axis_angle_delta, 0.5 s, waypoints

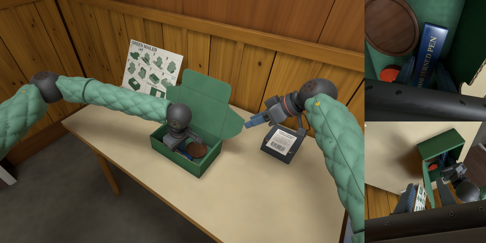R 907 -218 204, -15 67 -73, -98 2 22, 44. L 772 7 19, 1 10 -99, -99 14 0, 43. Base. Camera 361 -347 697, 57 45 -69, 60 -80 -2

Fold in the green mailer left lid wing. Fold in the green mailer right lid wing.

right position: 0.0 0.0 0.0
left position: 0.0 0.0 5.4; rotation: -0.57 -0.29 0.77 0.1; gripper: 4.3
base: 0.0 0.0 0.0
